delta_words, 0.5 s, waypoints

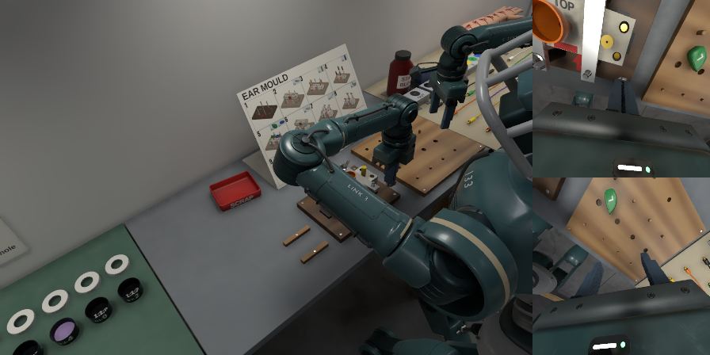R 415 607 855, 0 100 1, -6 0 100, 66. L 257 685 710, 2 100 0, 76 -1 65, 3. Base. Camera 751, -7 67 73, 99 10 0

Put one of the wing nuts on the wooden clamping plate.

R right 0 L down 38 cw 3 close 3 B500500500
